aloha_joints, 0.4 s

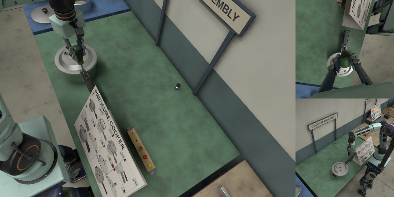R joints -40 9 9 105 -1 66 113, 315 313 1174, 0 0 -100, -90 -44 0, 30. Torso joints 443. Base. Camera 246 -271 1767, 32 39 -86, 86 -49 10
[-0.693, 0.164, 0.153, 1.836, -0.025, 1.147, 1.973, 0.22, 0.443, 0.000, 0.000, 0.000]

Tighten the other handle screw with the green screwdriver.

[-0.608, 0.174, 0.242, 1.826, -0.041, 1.153, 1.063, 0.15, 0.443, 0.000, 0.000, 0.000]
